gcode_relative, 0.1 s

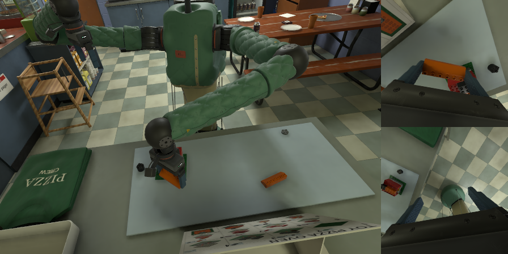R 576 -324 385, 0 0 -100, -52 -85 0, 110. L 906 85 120, 0 0 -100, -45 -89 0, 95. Base. Camera 1290 279 715, -72 -20 -66, -20 98 -8

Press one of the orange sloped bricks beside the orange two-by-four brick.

T2 G91 G1 X-9.4 Y-6.1 Z2.9 A0.0 B0.0 C-3.7 S84.8
